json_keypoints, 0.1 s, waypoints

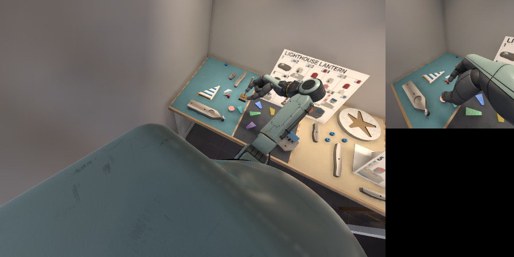R 610 279 201, -47 41 -78, 66 75 0, 20, tips 20 28 149, 20 84 150, 8 52 89, -13 48 79. Base. Head 53 63. Camera 68 51 788, 28 37 -89, 80 -60 0
{"arm": {"points": [665.7, 229.5, 295.6, 596.5, 263.4, 201.5, 623.3, 293.7, 201.3], "thumb": [19.5, 28.5, 148.8], "index": [19.8, 83.6, 149.9], "middle": [8.2, 52.4, 89.1], "ring": [-13.4, 48.4, 79.4]}, "base": [0.0, 0.0, 0.000], "head": [0.925, 1.095]}

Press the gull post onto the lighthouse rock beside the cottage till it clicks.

{"arm": {"points": [651.6, 250.4, 275.4, 578.1, 282.6, 183.9, 603.4, 314.2, 183.7], "thumb": [19.6, 28.3, 148.9], "index": [20.3, 83.4, 150.0], "middle": [7.7, 52.6, 89.1], "ring": [-13.2, 48.5, 78.9]}, "base": [0.1, 0.0, 0.001]}
